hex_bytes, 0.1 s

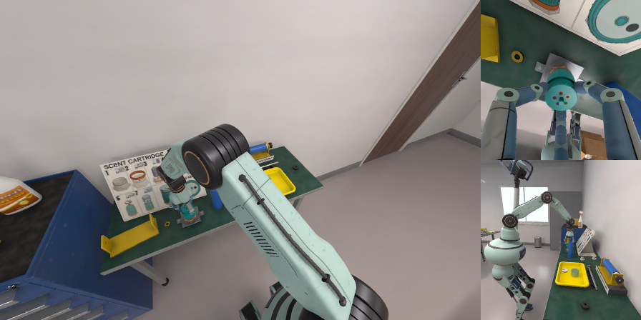R -254 677 403, 0 100 0, 96 0 27, 44, tips 0 -29 145, 27 15 146, -26 16 146. Base. Camera 776, 0 68 73, 100 0 0

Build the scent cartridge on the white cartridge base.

8008008008007F9A69CAB8007A282D87A84184678383E846800800800
